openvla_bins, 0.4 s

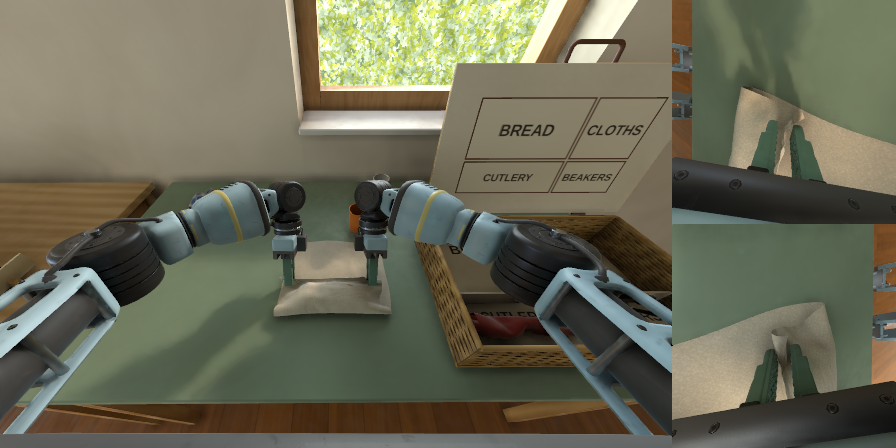R 90 136 566, 1 98 22, 1 22 -97, 16. L -118 138 568, -1 97 23, -1 -23 97, 16. Base. Head 0 45. Camera 529, 0 -71 -70

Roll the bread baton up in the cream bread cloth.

131 123 136 144 129 129 56 129 123 136 144 127 127 56 128 128 128 128 128
